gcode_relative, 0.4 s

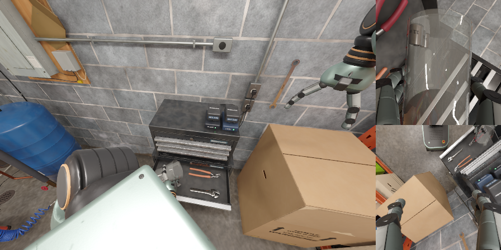R 622 10 1341, 0 0 -100, 0 100 0, 126, tips 0 -75 146, 12 74 147, -12 74 147. L 290 410 827, 55 77 -31, -23 50 83, 106, tips 0 60 146, 12 -62 147, -12 -63 148. Camera 111 62 1583, 51 53 -68, 72 -69 0

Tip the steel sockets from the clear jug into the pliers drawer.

T1 G91 G1 X0.2 Y0.2 Z-0.1
T2 G91 G1 X28.5 Y-3.8 Z-53.3 A6.5 B12.4 C-7.1 S90.9
